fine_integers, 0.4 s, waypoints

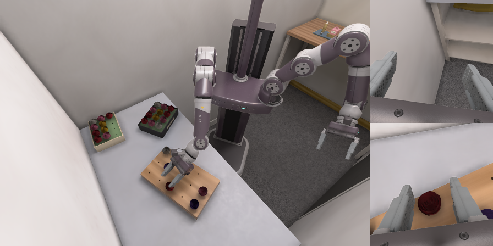R 666 -142 121, 70 -41 -58, -51 -86 1, 52. L 304 484 175, 75 -8 -65, -40 -85 -35, 94. Base. Camera 929 93 904, -57 -29 -77, -39 92 -5
66649,-14187,12101,25029,-6752,12917,5154,30357,48428,17534,-26062,7907,-12212,9400,0,0,0

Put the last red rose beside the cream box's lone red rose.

66977,-13101,11070,25209,-6639,13020,5154,30383,48405,17534,-26047,7914,-12222,9400,-1,1,0
